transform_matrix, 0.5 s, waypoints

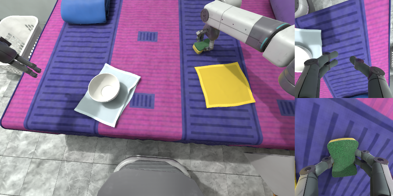R 880 -257 25, 11 0 -99, 90 42 10, 39, tips 0 -26 144, 12 29 146, -12 29 145. L 571 500 193, 0 0 -100, 32 95 0, 28, tips 0 23 145, 12 -22 146, -12 -22 146. Camera 331 8 599, 34 5 -94, 6 -100 -3
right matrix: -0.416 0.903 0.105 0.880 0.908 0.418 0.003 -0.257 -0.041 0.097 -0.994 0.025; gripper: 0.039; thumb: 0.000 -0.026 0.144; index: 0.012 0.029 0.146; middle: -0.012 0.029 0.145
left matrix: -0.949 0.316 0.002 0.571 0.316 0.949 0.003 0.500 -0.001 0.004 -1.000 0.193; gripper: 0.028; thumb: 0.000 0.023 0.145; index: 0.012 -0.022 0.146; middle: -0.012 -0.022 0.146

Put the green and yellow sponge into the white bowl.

right matrix: -0.416 0.903 0.105 0.875 0.908 0.418 0.003 -0.250 -0.041 0.096 -0.994 0.056; gripper: 0.017; thumb: 0.000 -0.019 0.143; index: 0.012 0.020 0.145; middle: -0.012 0.020 0.145
left matrix: -0.949 0.316 0.001 0.571 0.316 0.949 0.004 0.500 0.000 0.005 -1.000 0.193; thumb: 0.000 0.024 0.145; middle: -0.012 -0.023 0.146
